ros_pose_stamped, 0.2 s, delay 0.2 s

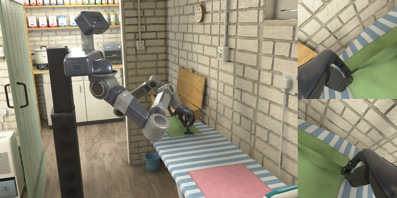R 512 -97 101, 1 7 -100, 100 -2 1, 0, tips 12 46 120, 23 43 123, 6 60 122, -10 43 56, -22 42 51. L 516 103 100, 1 -7 -100, -100 2 -1, 0, tips 14 -33 123, 18 -46 124, 6 -49 122, -10 -43 56, -22 -42 51. Base. Camera -8 -1461 651, 22 94 -26, 97 -24 -3
right_pose: {position: {x: 0.5121, y: -0.0970, z: 0.1009}, orientation: {x: -0.714, y: -0.699, z: -0.027, w: 0.021}}
right_gripper: {position: 0.0000}
right_thumb: {thumb_x: 0.0124, thumb_y: 0.0460, thumb_z: 0.1199}
right_index: {index_x: 0.0231, index_y: 0.0428, index_z: 0.1230}
right_middle: {middle_x: 0.0060, middle_y: 0.0597, middle_z: 0.1223}
right_ring: {ring_x: -0.0104, ring_y: 0.0427, ring_z: 0.0558}
right_little: {little_x: -0.0218, little_y: 0.0418, little_z: 0.0508}
left_pose: {position: {x: 0.5161, y: 0.1028, z: 0.0998}, orientation: {x: 0.699, y: -0.714, z: 0.026, w: 0.021}}
left_gripper: {position: 0.0000}
left_thumb: {thumb_x: 0.0138, thumb_y: -0.0330, thumb_z: 0.1226}
left_index: {index_x: 0.0176, index_y: -0.0459, index_z: 0.1239}
left_middle: {middle_x: 0.0056, middle_y: -0.0493, middle_z: 0.1218}
left_ring: {ring_x: -0.0101, ring_y: -0.0431, ring_z: 0.0556}
left_little: {little_x: -0.0220, little_y: -0.0418, little_z: 0.0508}
base: {forward: 0.0000, left: 0.0000, turn_left: 0.000}

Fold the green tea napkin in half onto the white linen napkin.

right_pose: {position: {x: 0.5093, y: -0.0964, z: 0.0854}, orientation: {x: -0.714, y: -0.699, z: -0.018, w: 0.014}}
right_thumb: {thumb_x: 0.0170, thumb_y: 0.0552, thumb_z: 0.1160}
right_index: {index_x: 0.0202, index_y: 0.0373, index_z: 0.1200}
right_middle: {middle_x: 0.0059, middle_y: 0.0593, middle_z: 0.1219}
right_ring: {ring_x: -0.0107, ring_y: 0.0431, ring_z: 0.0557}
right_little: {little_x: -0.0214, little_y: 0.0418, little_z: 0.0507}
left_pose: {position: {x: 0.5158, y: 0.1024, z: 0.0972}, orientation: {x: 0.699, y: -0.714, z: 0.033, w: 0.030}}
left_thumb: {thumb_x: 0.0169, thumb_y: -0.0485, thumb_z: 0.1175}
left_index: {index_x: 0.0192, index_y: -0.0361, index_z: 0.1195}
left_middle: {middle_x: 0.0053, middle_y: -0.0460, middle_z: 0.1200}
left_ring: {ring_x: -0.0100, ring_y: -0.0427, ring_z: 0.0558}
left_little: {little_x: -0.0215, little_y: -0.0415, little_z: 0.0510}
